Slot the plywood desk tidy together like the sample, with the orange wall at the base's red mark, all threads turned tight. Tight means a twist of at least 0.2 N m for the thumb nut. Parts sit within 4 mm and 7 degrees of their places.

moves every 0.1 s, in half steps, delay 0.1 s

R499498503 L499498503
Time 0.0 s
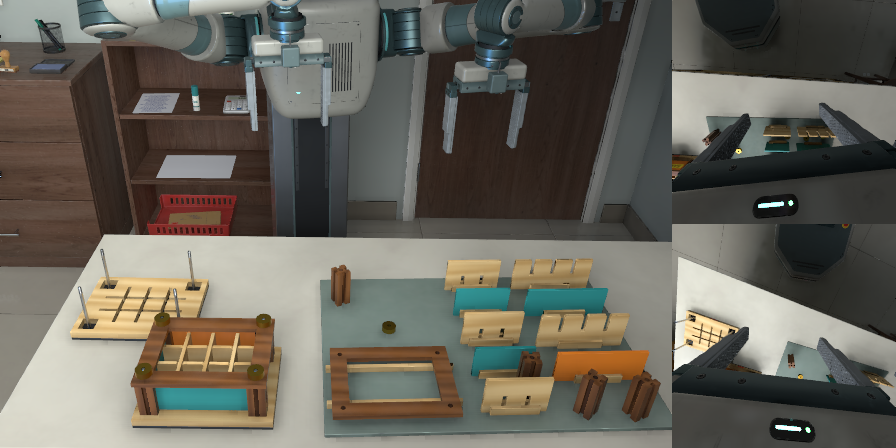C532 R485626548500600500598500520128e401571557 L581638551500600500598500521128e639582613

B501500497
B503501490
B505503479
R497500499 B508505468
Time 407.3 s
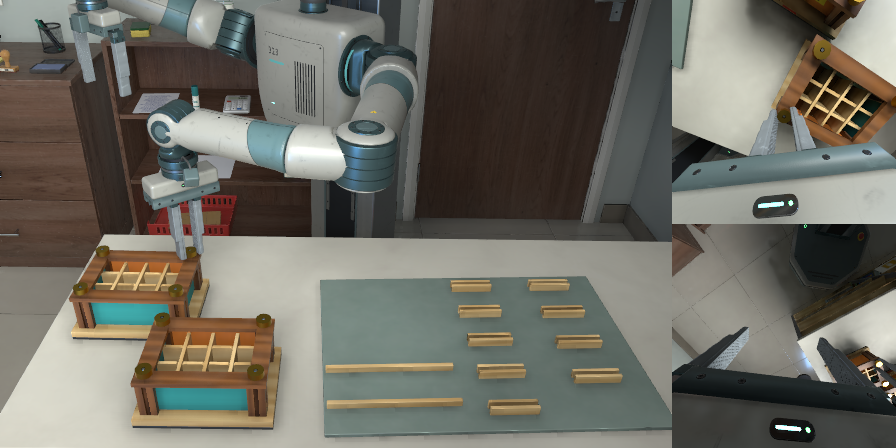C532 R379626601500600500577500436128e344579675 L437677509500600500409500459024e520611487

L504500502500636500500
L504500502500636500500
L505500504500636500500
L505500504500636500500
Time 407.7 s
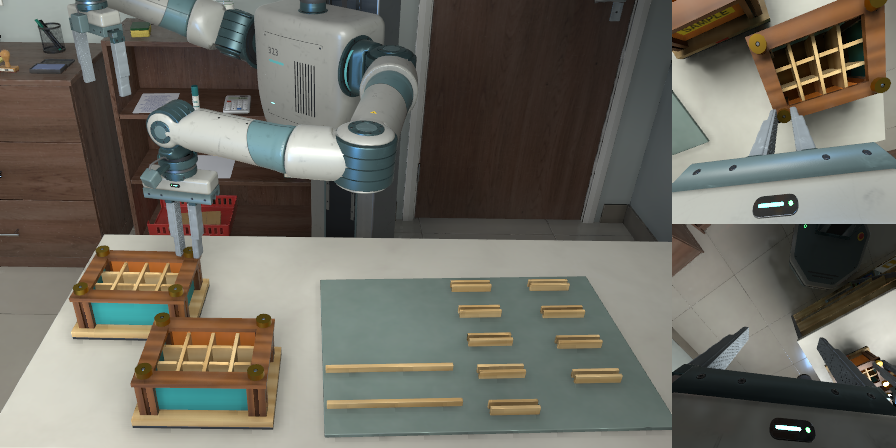C532 R379626601500600500577500436128e344579675 L437677509500600499413500548024e520612487

L505500504500636500500
L507500503500636500500e500502500
L507500503499636498500
L507500503499636498500
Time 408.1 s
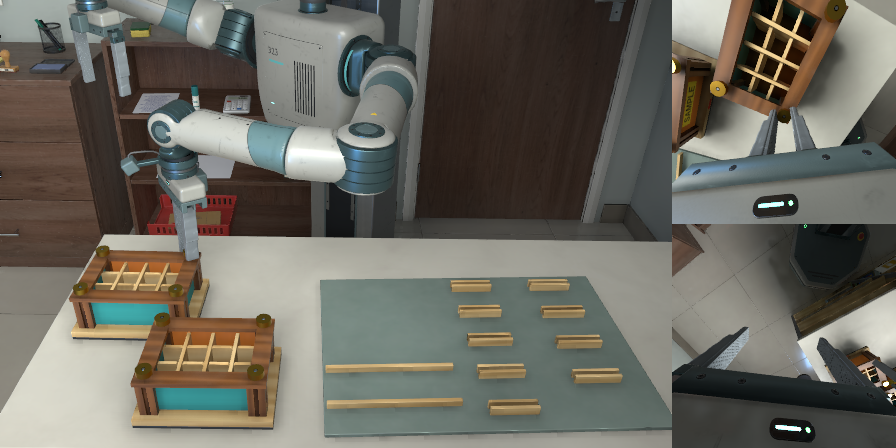C532 R379626601500600500577500436128e344579675 L437677510499600500476500597024e520612487

L507500503501636497500
L507500500501636497500
L507500500499636498500
L507500500499636498500e497500499
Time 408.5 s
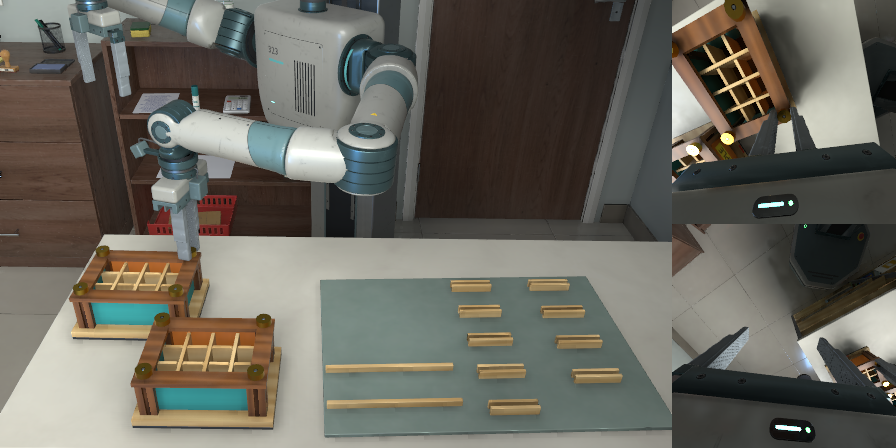C532 R379626601500600500577500436128e344579675 L437677510499600500555500583024e520613487

L507500500499636498500
L506500499499636498500
L506500499499634498500
L506500499497634499500
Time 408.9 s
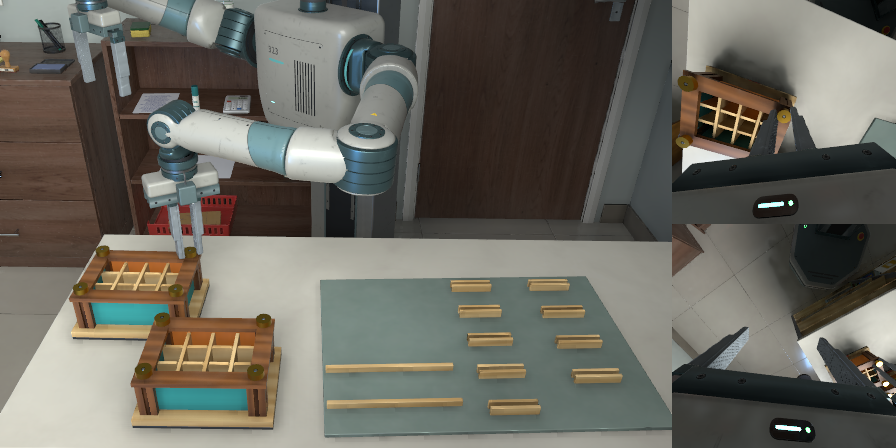C532 R379626601500600500577500436128e344579675 L437677510500600501599500517024e520613487

L506500499497636499500
L505500497498636501500
L503500498500636500500e497498499
L503500498500634500500
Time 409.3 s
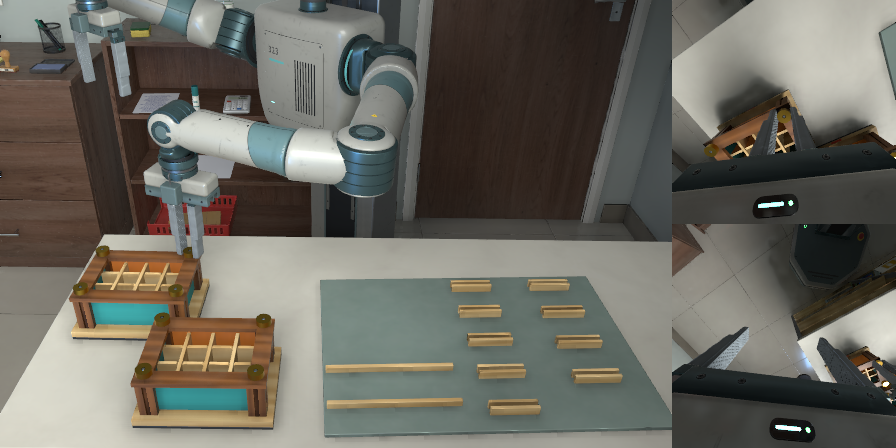C532 R379626601500600500577500436128e344579675 L437677510500600501585500447024e520614487

L503500498500636500500
L503500498500636500500
L502500499500634500500
L502500499500608500500
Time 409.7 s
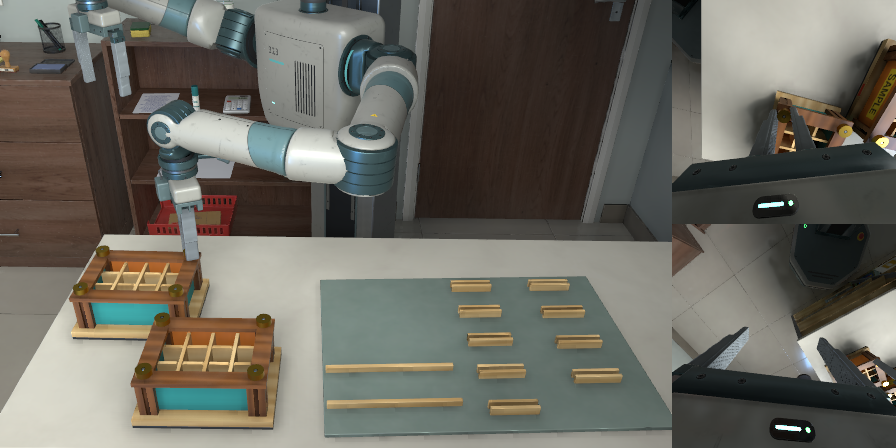C532 R379626601500600500577500436128e344579675 L438677510500600500509500400024e520614487

L503498501500566500500
hold
hold
hold
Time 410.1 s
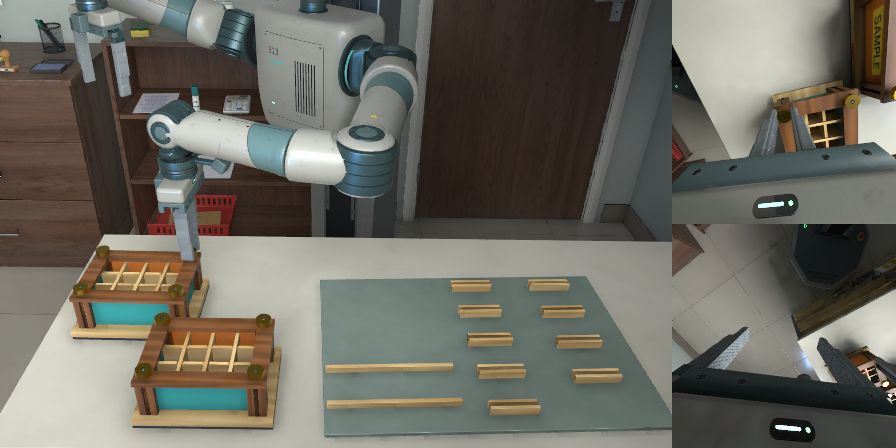C532 R379626601500600500577500436128e344579675 L438677510500600500490500401024e519614487

hold
L503498501500500500510
L501498502500500500509
hold
hold
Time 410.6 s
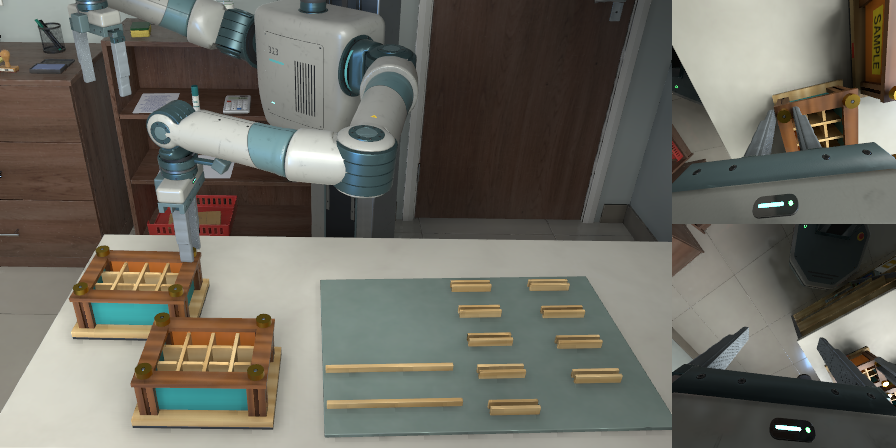C532 R379626601500600500577500436128e344579675 L438677510501600500489500401033e519614487

L503500501500476500500
L503500501498432501500e499496498
L503498501498394501500
L503498501500376500500
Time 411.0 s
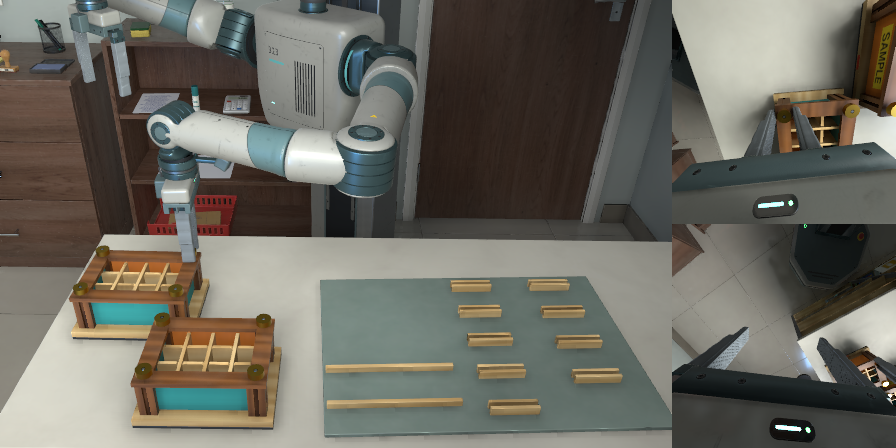C532 R379626601500600500577500436128e344579675 L438677510500600500522500403033e520613487

L503498501500370500500
L502498499500370500500
L500498500500370500500e497498499
L501498502500370500500
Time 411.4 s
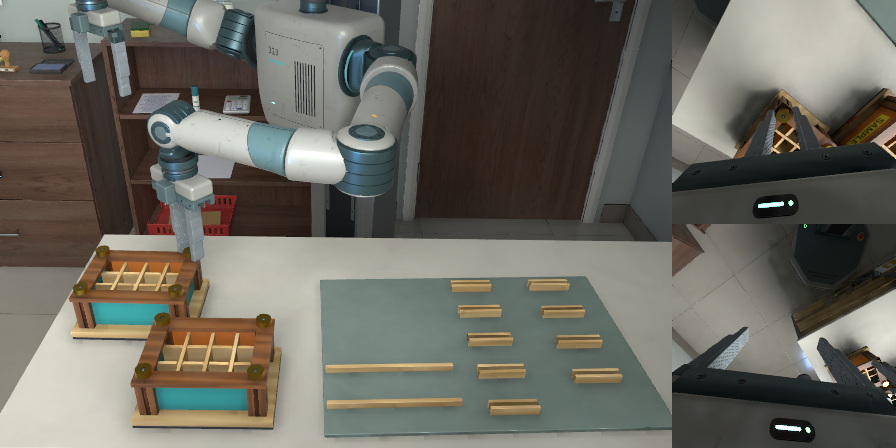C532 R379626601500600500577500436128e344579675 L438677510500600500585500448033e519614487

L501498502500368500500
L501498502500368500500
L503498501501368502500
L503498501501370502500e502500499
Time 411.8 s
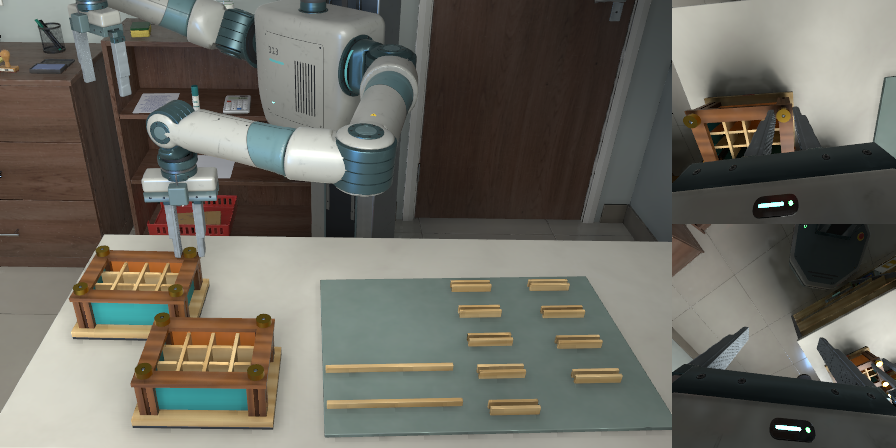C532 R379626601500600500577500436128e344579675 L438677510500600501594500535033e519614487

L503500501498370501500
L501498502500370500500
L501498502500368500500
L501498502500368500500e497498499
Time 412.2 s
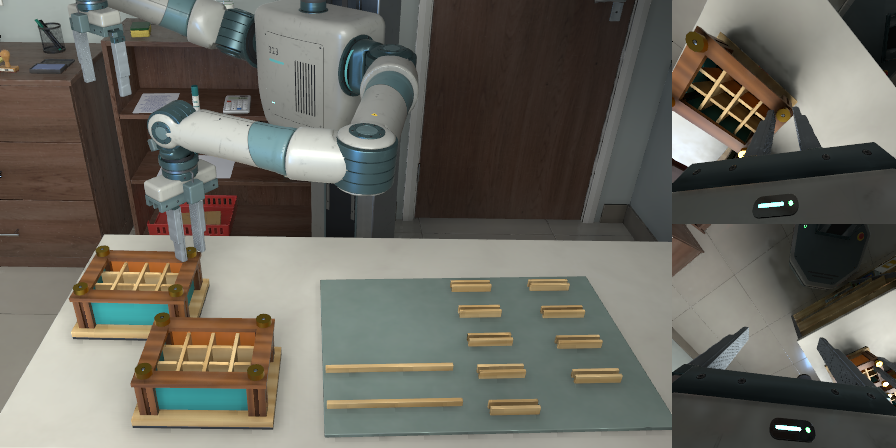C532 R379626601500600500577500436128e344579675 L438677510500600500539500592033e520613487

L503498501500368500500
L503498501500370500500
L503498501500370500500
Re501502495 L502500499498370501500e498496501
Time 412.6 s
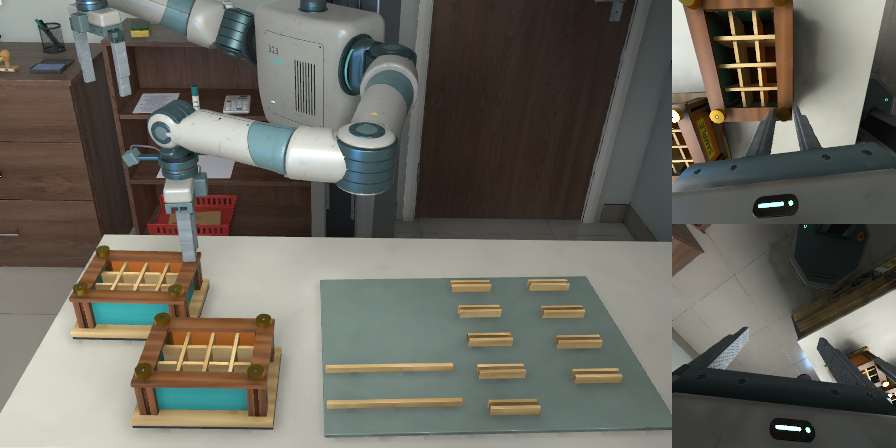C532 R379626601500600500577500436128e344579675 L438677510500600500461500592033e520613487

L500498500498370501500
L501498502500368500500
L501498502500368500500
L503498501500368500500
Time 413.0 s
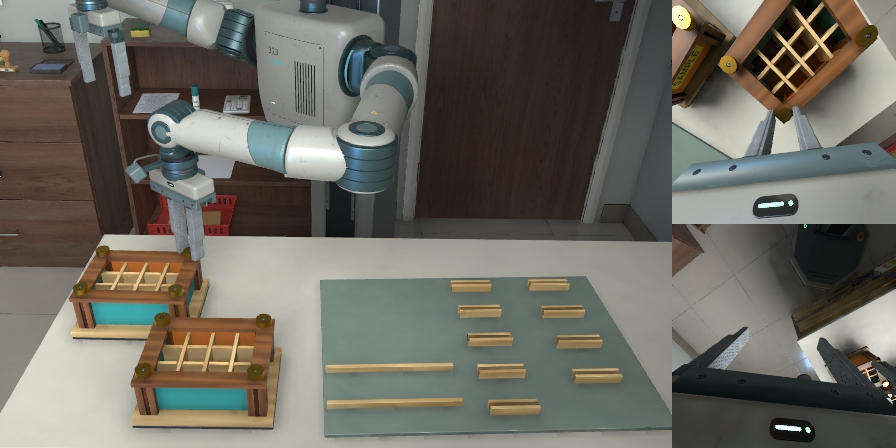C532 R379626601500600500577500436128e344579675 L437677510500600500406500535033e520612487

L503498501500370500500
L503498501500370500500e500498500
L503500501500394500500
L503498501500436500500
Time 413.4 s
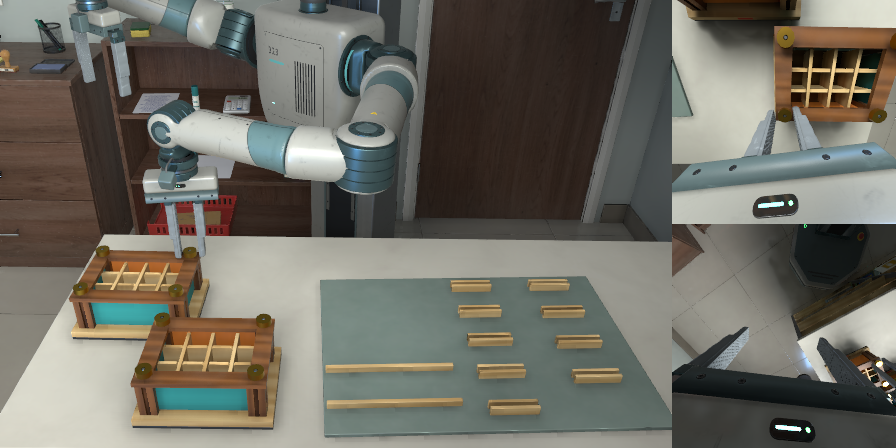C532 R379626601500600500577500436128e344579675 L438677510500600500405500470033e520612487

L503498501500474500500
hold
L501498502500500500467
hold
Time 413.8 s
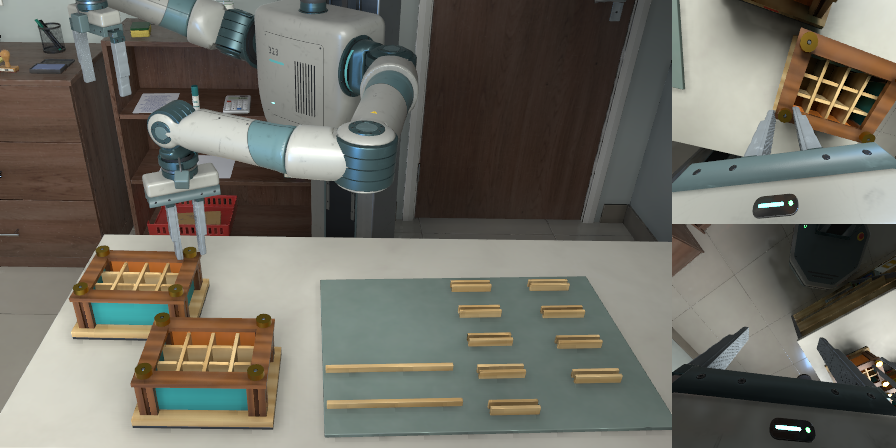C532 R379626601500600500577500436128e344579675 L437677509500600500409500459024e520612487

hold
L504498502500500500500
L504498502500524500500
L504500502500566500500
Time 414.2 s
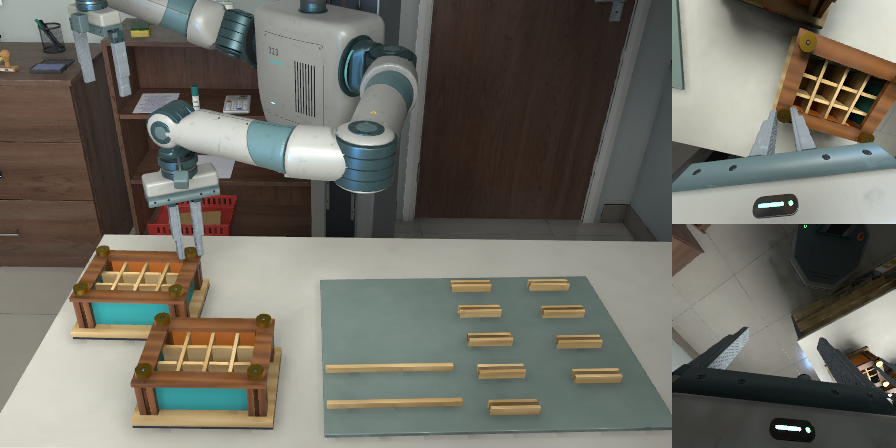C532 R379626601500600500577500436128e344579675 L437677510500600500407500462024e520612487

L504500502500606500500
L504500502500626500500
L504500502500632500500e500502500
L504500502500632500500
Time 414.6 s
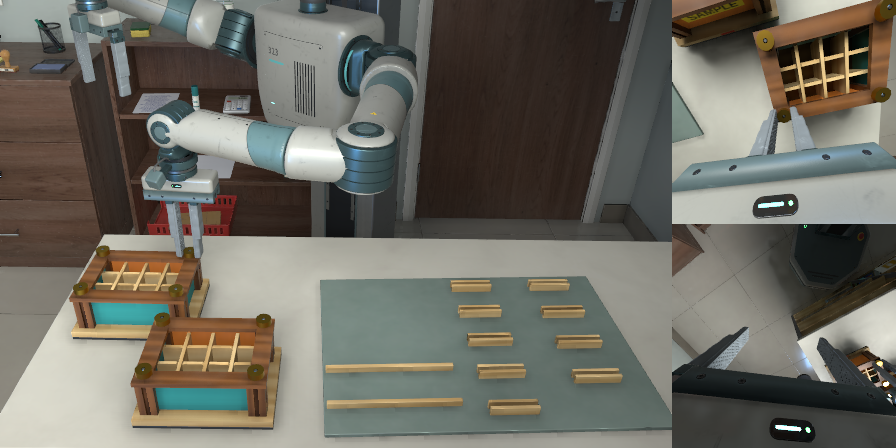C532 R379626601500600500577500436128e344579675 L437677509500600500404500529024e520613487

L504500502500632500500
L504500502500632500500
L505500501500632500500
L505500501500632500500e498498501
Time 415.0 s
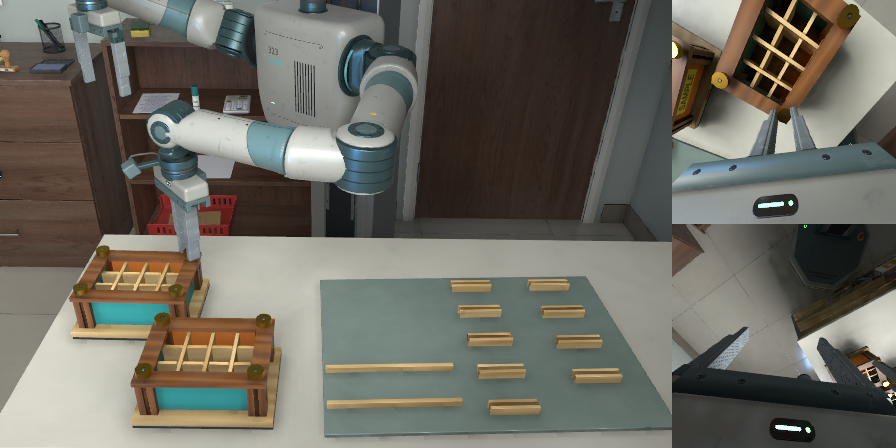C532 R379626601500600500577500436128e344579675 L437677510500600500455500589024e520613487

L505500501500634500500
L505500501500634500500
L505500501500632500500
L505500501500632500500
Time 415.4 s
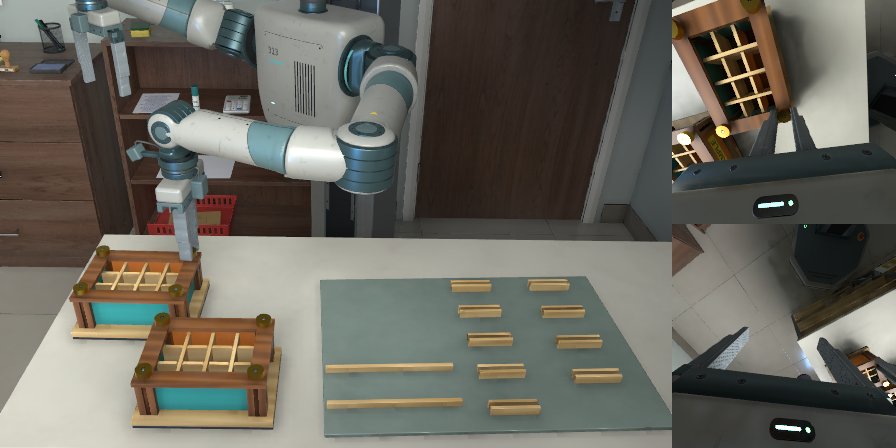C532 R379626601500600500577500436128e344579675 L437677510499600500533500594024e520613487

L504500500500632500500
L504500500500632500500
L504500500500632500500
L504500500500634500500e497500499
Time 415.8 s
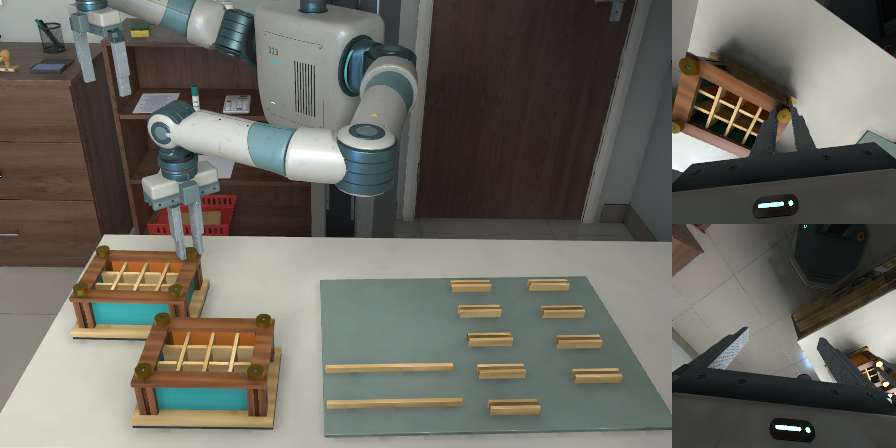C532 R379626601500600500577500436128e344579675 L437677510500600501595500532024e520614487

L504500500500634500500
L504500500498632501500
L504500500498632501500
L504500500498632501500
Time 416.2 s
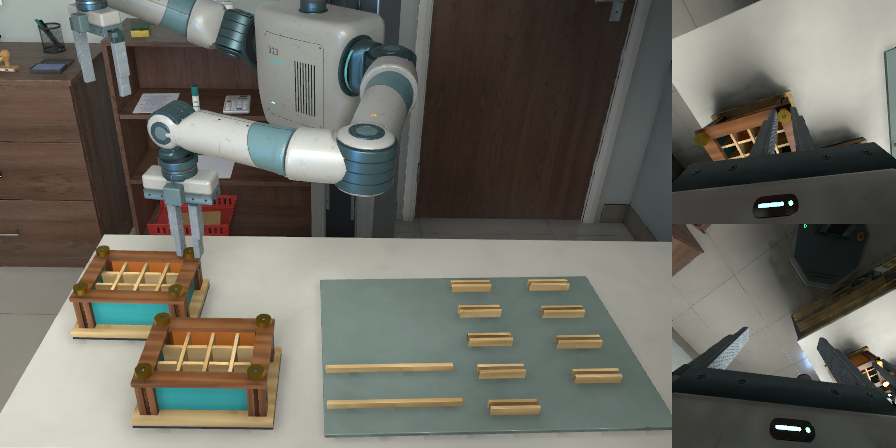C532 R379626601500600500577500436128e344579675 L437677510500600501593500463024e520614487

L503500498500632500500
L503500498500630500500e496498500
L502500499500630500500
L502500499500632500500
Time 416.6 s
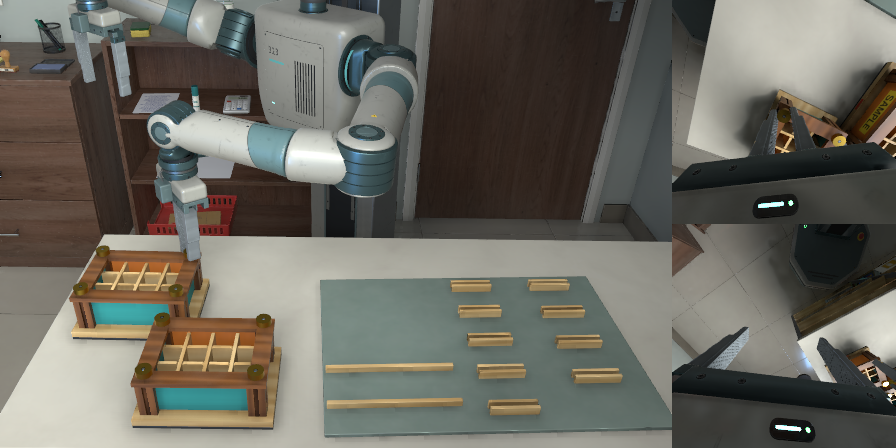C532 R379626601500600500577500436128e344579675 L438677510500600501538501407024e520614487

L503500501498608501500
L503498501500478500500
L503498501
hold
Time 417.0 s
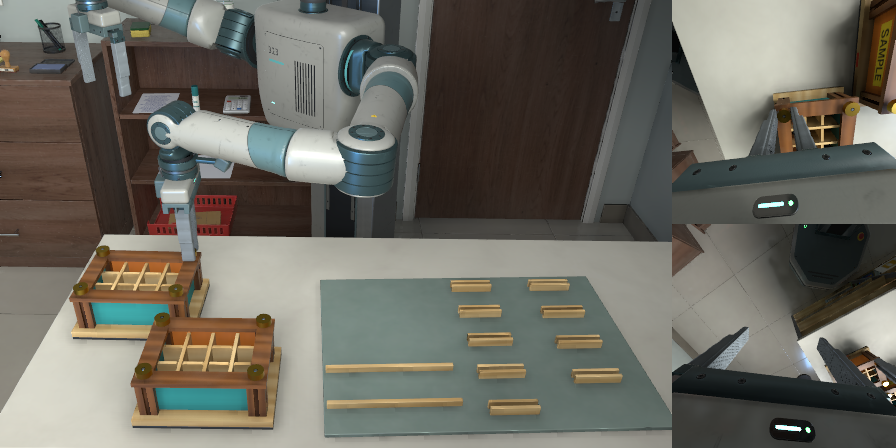C532 R379626601500600500577500436128e344579675 L438677510500600501523501403025e520614487

L500498500500474500500
hold
L502498499500506500500
L502498499501546502500
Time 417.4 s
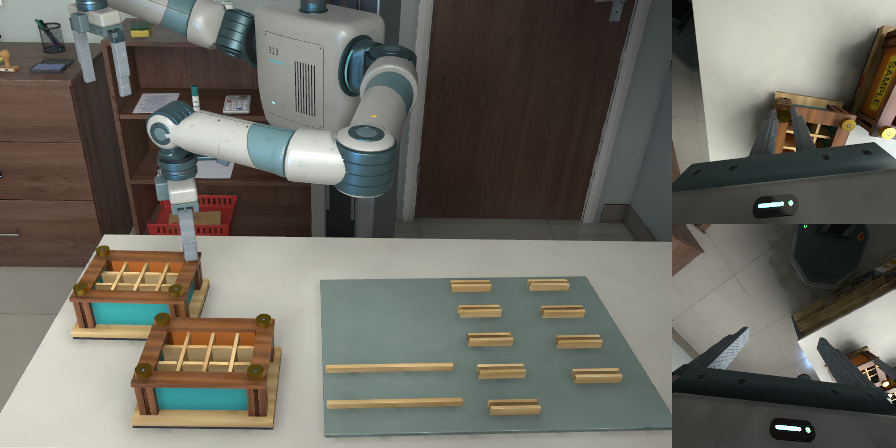C532 R379626601500600500577500436128e344579675 L438677510501600501527501404024e519614487

L502498499501580502500
L503498501499572503500
L503498501498542501500
hold
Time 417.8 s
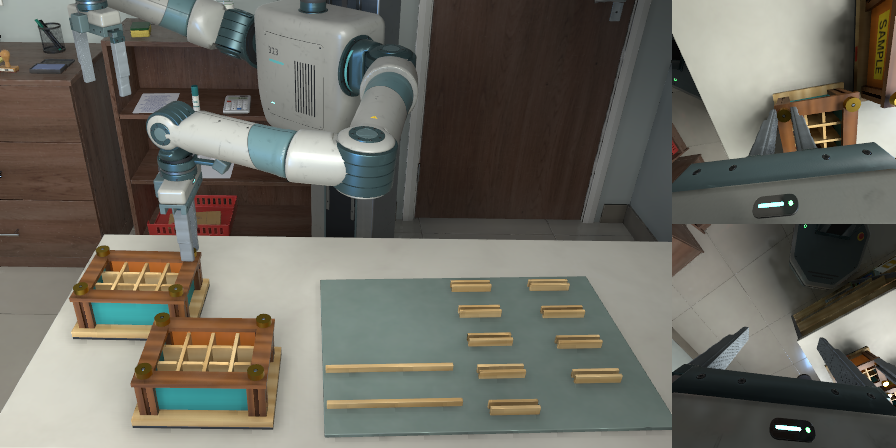C532 R379626601500600500577500436128e344579675 L437677510500600501490501401025e520615487

hold
hold
L503498501500500500510
L503498501500500500509
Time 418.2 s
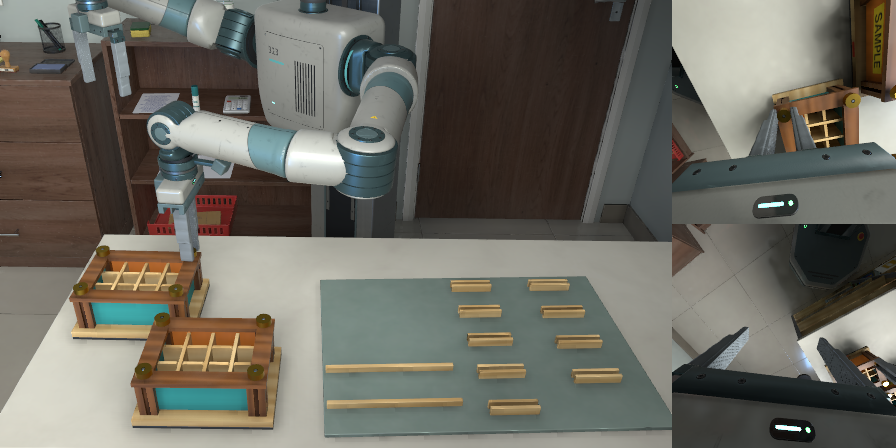C532 R379626601500600500577500436128e344579675 L437677510500600501489501401035e520615487

hold
hold
L501498502500492500500
L501498502500458500500e497492499
L501498502500422500500
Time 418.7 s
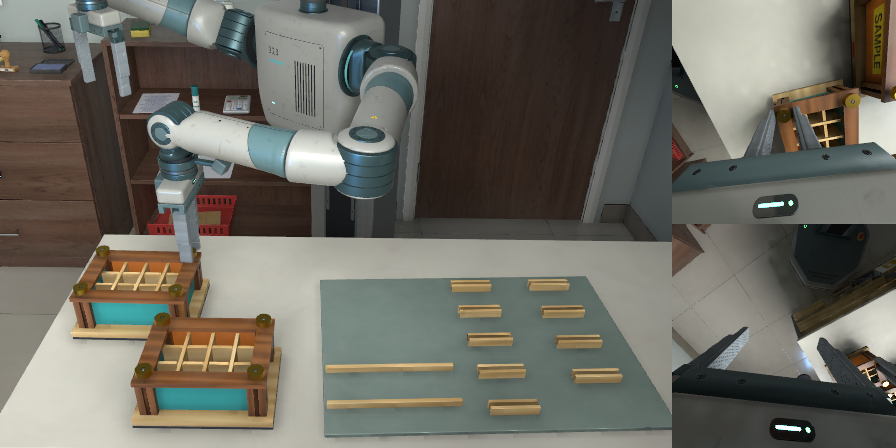C532 R379626601500600500577500436128e344579675 L438677510500600501492501400034e519614487

L502498499498396501500
L502498499498388501500
L502498499500388500500
L501498502500396500500
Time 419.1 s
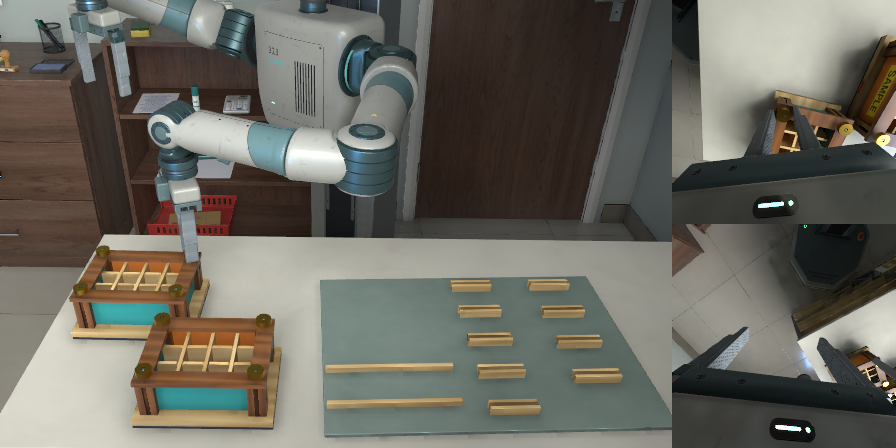C532 R379626601500600500577500436128e344579675 L437677509500600500558500419034e520614487

L501500502500430500500
L501498502500466500500
L503498501500490500500
L503498501500498500466
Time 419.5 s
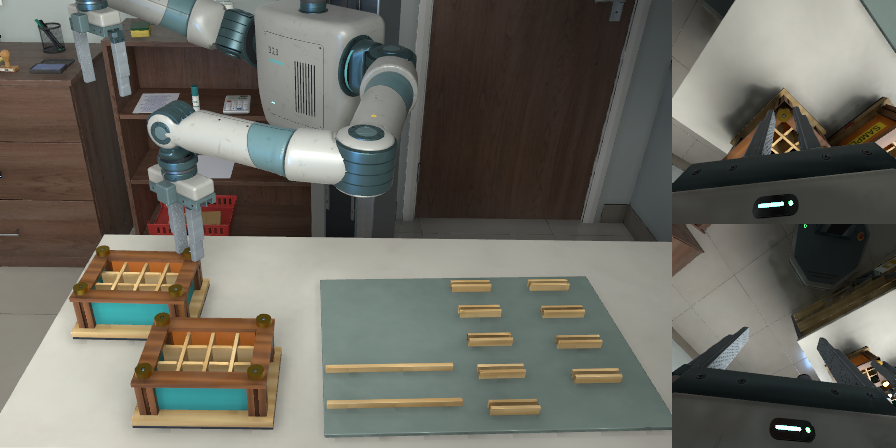C532 R379626601500600500577500436128e344579675 L437677510500600500580500441034e519614487

hold
hold
hold
L503498501500508500500
L503498501500538500500
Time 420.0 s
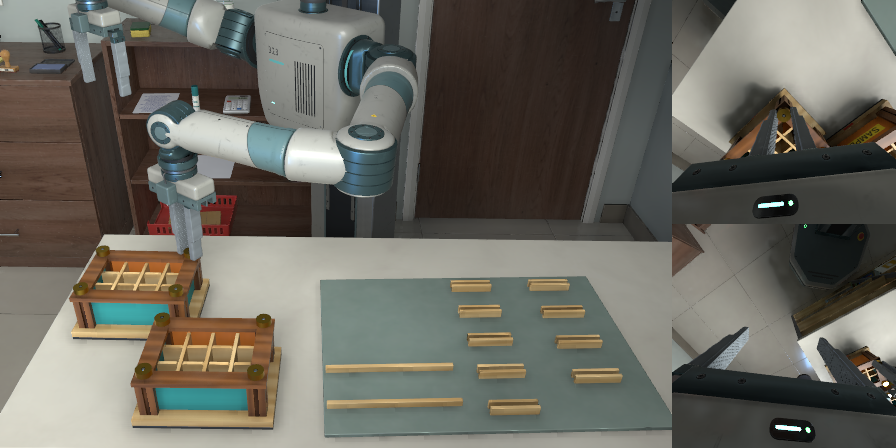C532 R379626601500600500577500436128e344579675 L437677510500600500581500441025e519614487

L502498499500562500500
L502498499500554500500
hold
hold
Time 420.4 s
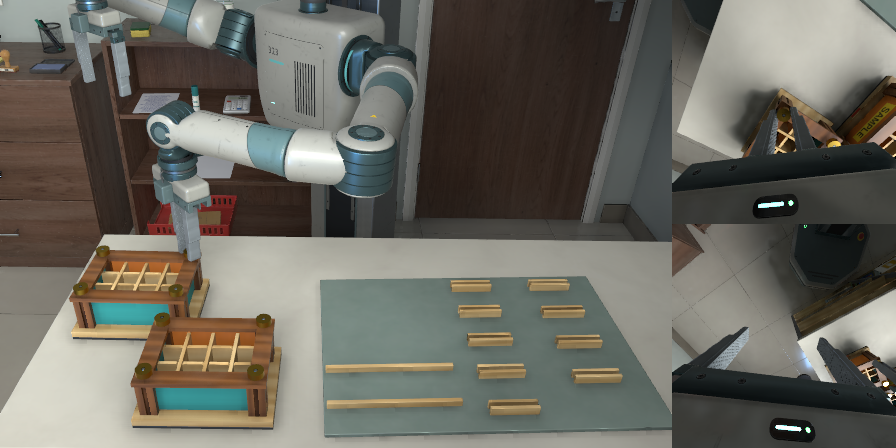C532 R379626601500600500577500436128e344579675 L437677509500600500561500421025e519614487

hold
L503498501498504501511
hold
hold
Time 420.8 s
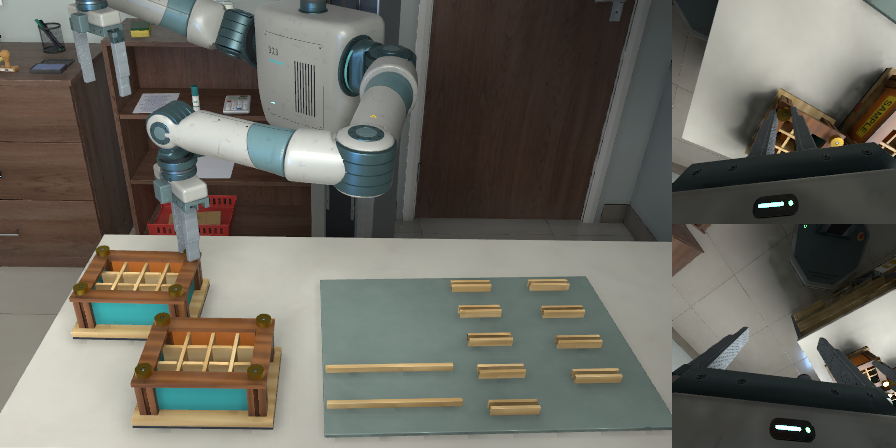C532 R379626601500600500577500436128e344579675 L437677509500600500559500420036e520614487

L503484501500500500500
L501460502500500500534
L501430502
L501406502e495444503
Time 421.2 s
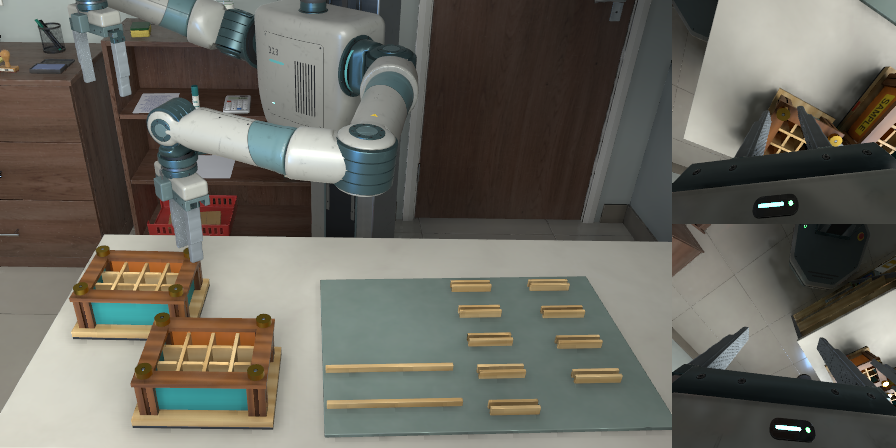C532 R379626600500600500577500436128e344579675 L437671509500600500559500419070e519611487

L503392501
L503388501
L501404502
L501426502
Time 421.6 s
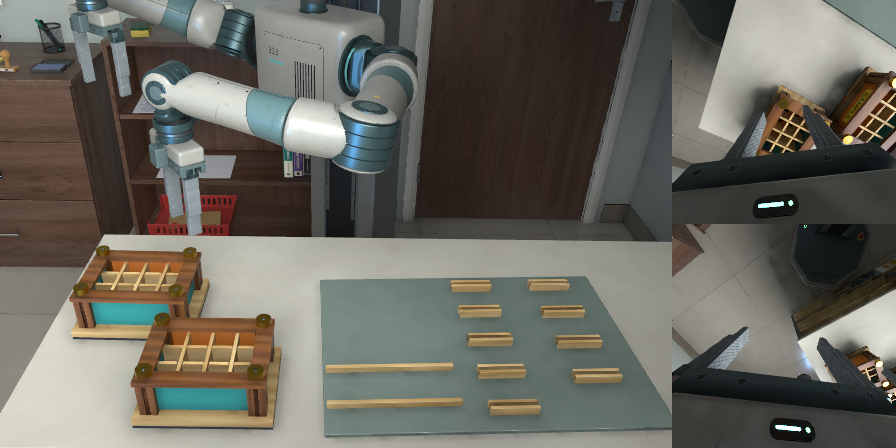C532 R379626601500600500577500436128e344579675 L437653509499600500559500419070e519600488

L503454501
hold
hold
hold
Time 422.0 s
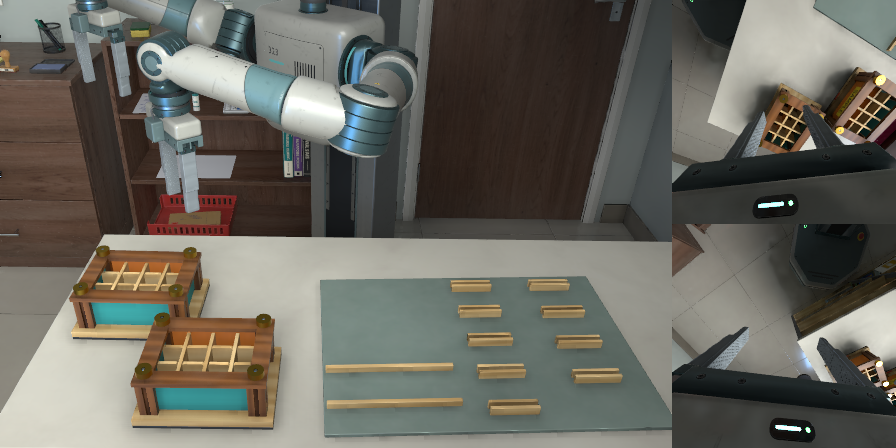C532 R379626601500600500577500436128e344579675 L437647509500600500559500419070e518597489

hold
hold
hold
hold
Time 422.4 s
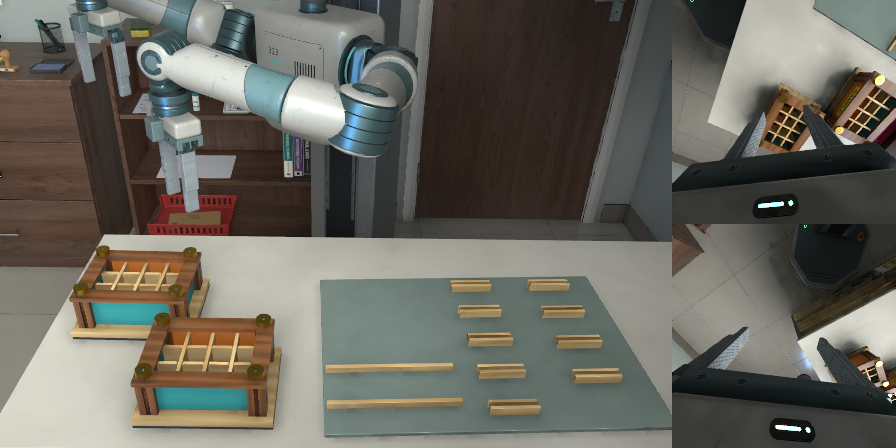C532 R379626601500600500577500436128e344579675 L437647509500600500559500419070e518597489

hold
hold
hold
hold
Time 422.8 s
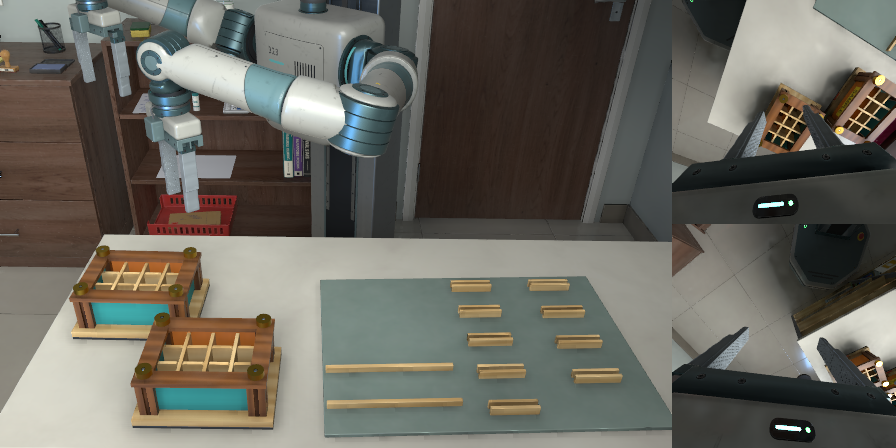C532 R379626601500600500577500436128e344579675 L437647509500600500559500419070e518597489

done
